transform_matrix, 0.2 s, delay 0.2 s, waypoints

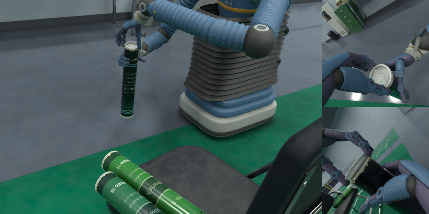R 686 -7 500, 18 98 7, 98 -18 -4, 61, tips 10 6 145, 23 83 141, 6 80 142, -9 84 138. L 690 -10 572, -17 -7 -98, -50 87 2, 64, tips 19 -24 148, 23 -104 144, 5 -101 143, -11 -115 137. Camera 1385 1251 1080, -49 -71 -50, -84 53 7
right matrix: 0.024 0.983 0.182 0.686 -0.074 -0.180 0.981 -0.007 0.997 -0.037 0.069 0.500; gripper: 0.061; thumb: 0.010 0.006 0.145; index: 0.023 0.083 0.141; middle: 0.006 0.080 0.142; ring: -0.009 0.084 0.138
left matrix: -0.853 -0.495 -0.166 0.690 -0.490 0.869 -0.071 -0.010 0.179 0.021 -0.984 0.572; gripper: 0.064; thumb: 0.019 -0.024 0.148; index: 0.023 -0.104 0.144; middle: 0.005 -0.101 0.143; ring: -0.011 -0.115 0.137

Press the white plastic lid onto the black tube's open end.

right matrix: 0.015 0.985 0.174 0.687 -0.058 -0.173 0.983 -0.006 0.998 -0.025 0.055 0.501; gripper: 0.045; thumb: 0.012 0.016 0.147; index: 0.022 0.072 0.140; middle: 0.006 0.080 0.141
left matrix: -0.852 -0.493 -0.173 0.689 -0.490 0.869 -0.064 -0.011 0.182 0.030 -0.983 0.571; gripper: 0.076; thumb: 0.018 -0.016 0.148; index: 0.023 -0.110 0.143; middle: 0.005 -0.108 0.143
